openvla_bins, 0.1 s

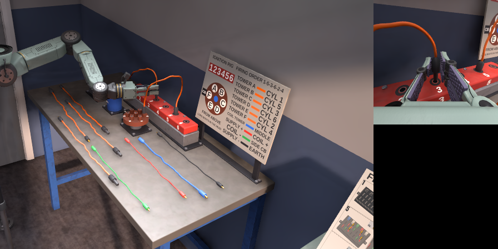R -152 -167 1789, 96 -8 28, 28 49 -82, 18. Base. Camera 909, 7 -87 -50

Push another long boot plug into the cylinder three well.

128 129 129 128 128 128 1 128 128 128
